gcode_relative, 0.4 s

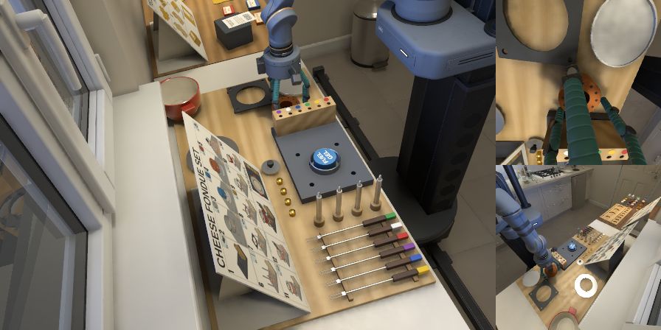R 444 -26 839, 0 0 -100, -64 -77 0, 101. Base. Camera 694 929 1662, -7 -68 -73, -96 24 -13

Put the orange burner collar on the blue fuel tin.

G91 G1 X0.0 Y0.0 Z0.0 A0.0 B0.0 C0.0 S60.9
